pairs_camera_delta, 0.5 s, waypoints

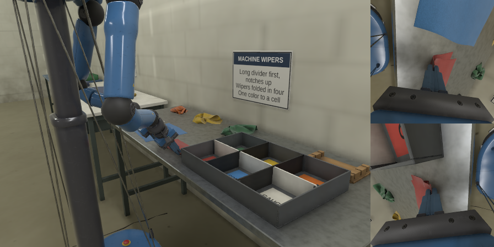R -36 129 1255, 52 68 52, -67 70 -24, 3. L -139 87 1414, 51 68 52, 67 -70 25, 3. Base. Camera 512, -5 -96 -29

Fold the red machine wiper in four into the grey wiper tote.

R: position x=-2 y=+1 z=+0 rotation rx=+0.2 ry=+0.0 rz=-0.2 grip=+19 | L: position x=-1 y=+2 z=-1 rotation rx=+0.3 ry=+0.1 rz=-0.3 grip=+19 | base forward=+0 left=+0 turn_left=+0.0
